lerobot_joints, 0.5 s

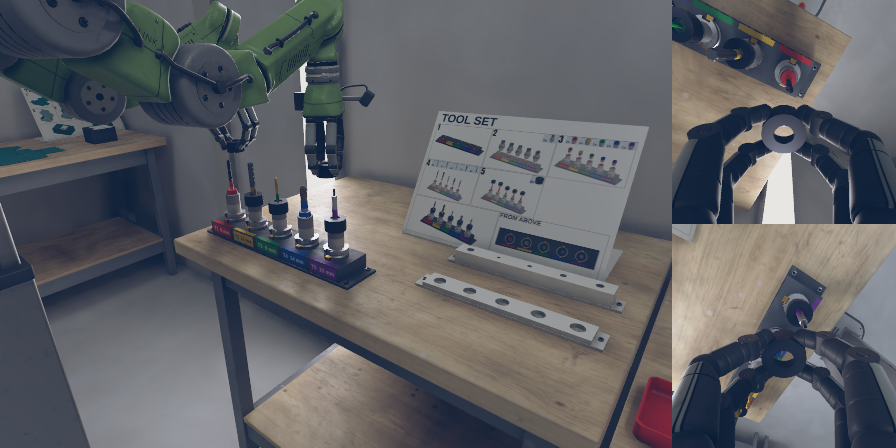R joints -10 -32 79 65 121 146 -80, 430 -134 211, 0 0 -100, -85 -53 0, 18, tips 19 -17 146, 18 17 145, -18 17 145, -18 -17 145. L joints -3 -20 61 77 105 165 43, 448 175 215, 1 0 -100, -41 91 -1, 21, tips 19 18 146, 18 -19 146, -18 -16 145, -18 17 145. Torso joints 827. Base. Camera -160 -694 425, 68 63 -38, 67 -75 -4
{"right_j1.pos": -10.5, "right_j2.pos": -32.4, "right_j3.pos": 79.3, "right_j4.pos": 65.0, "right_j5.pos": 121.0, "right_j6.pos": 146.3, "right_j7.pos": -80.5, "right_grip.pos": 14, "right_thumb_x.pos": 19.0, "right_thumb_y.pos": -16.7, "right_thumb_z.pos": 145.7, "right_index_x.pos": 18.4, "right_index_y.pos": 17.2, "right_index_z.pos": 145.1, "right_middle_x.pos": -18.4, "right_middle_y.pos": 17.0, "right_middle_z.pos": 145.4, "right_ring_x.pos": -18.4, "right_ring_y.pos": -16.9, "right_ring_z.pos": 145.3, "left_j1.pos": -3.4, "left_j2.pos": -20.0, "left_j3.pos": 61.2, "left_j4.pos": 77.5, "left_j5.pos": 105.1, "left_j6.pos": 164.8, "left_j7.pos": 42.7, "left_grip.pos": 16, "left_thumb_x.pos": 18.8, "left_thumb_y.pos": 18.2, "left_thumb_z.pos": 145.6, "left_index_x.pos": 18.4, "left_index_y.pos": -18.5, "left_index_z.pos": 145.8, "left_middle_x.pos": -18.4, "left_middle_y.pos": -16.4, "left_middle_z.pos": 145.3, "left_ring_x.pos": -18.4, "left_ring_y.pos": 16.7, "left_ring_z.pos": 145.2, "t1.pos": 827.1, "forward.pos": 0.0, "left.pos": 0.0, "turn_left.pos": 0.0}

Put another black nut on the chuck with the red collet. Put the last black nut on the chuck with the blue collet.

{"right_j1.pos": -19.1, "right_j2.pos": -31.9, "right_j3.pos": 77.8, "right_j4.pos": 64.2, "right_j5.pos": 124.2, "right_j6.pos": 142.3, "right_j7.pos": -87.7, "right_grip.pos": 3, "right_thumb_x.pos": 18.4, "right_thumb_y.pos": -2.0, "right_thumb_z.pos": 139.6, "right_index_x.pos": 19.4, "right_index_y.pos": -2.7, "right_index_z.pos": 137.1, "right_middle_x.pos": -17.4, "right_middle_y.pos": -4.0, "right_middle_z.pos": 136.4, "right_ring_x.pos": -17.4, "right_ring_y.pos": 3.1, "right_ring_z.pos": 136.3, "left_j1.pos": -5.1, "left_j2.pos": -28.6, "left_j3.pos": 66.4, "left_j4.pos": 80.1, "left_j5.pos": 106.1, "left_j6.pos": 163.8, "left_j7.pos": 64.7, "left_grip.pos": 5, "left_thumb_x.pos": 17.9, "left_thumb_y.pos": 2.8, "left_thumb_z.pos": 138.9, "left_index_x.pos": 19.4, "left_index_y.pos": 4.4, "left_index_z.pos": 135.8, "left_middle_x.pos": -17.4, "left_middle_y.pos": 2.6, "left_middle_z.pos": 137.3, "left_ring_x.pos": -17.4, "left_ring_y.pos": -2.3, "left_ring_z.pos": 137.2, "t1.pos": 827.7, "forward.pos": 0.0, "left.pos": 0.1, "turn_left.pos": 0.0}
